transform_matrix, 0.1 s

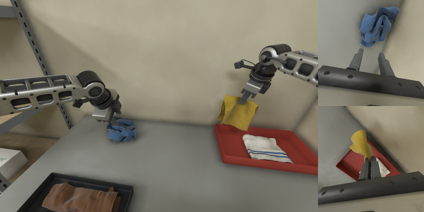R 597 -414 227, 31 -2 -95, 66 -72 23, 4. L 595 120 181, 45 -12 -88, 85 -22 47, 39. Base. Head -6 32. Camera 129 -9 513, 85 -8 -52, -10 -100 0
right matrix: 0.687 0.659 0.306 0.597 0.697 -0.717 -0.021 -0.414 0.205 0.228 -0.952 0.227; gripper: 0.004
left matrix: 0.254 0.854 0.454 0.595 0.967 -0.223 -0.123 0.120 -0.004 0.470 -0.882 0.181; gripper: 0.039
base: 0.000 0.000 0.000
head: -0.100 0.552

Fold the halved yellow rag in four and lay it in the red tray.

right matrix: 0.769 0.572 0.286 0.591 0.596 -0.803 0.004 -0.400 0.231 0.168 -0.958 0.226; gripper: 0.003
left matrix: 0.254 0.854 0.454 0.594 0.967 -0.223 -0.123 0.120 -0.004 0.470 -0.883 0.180
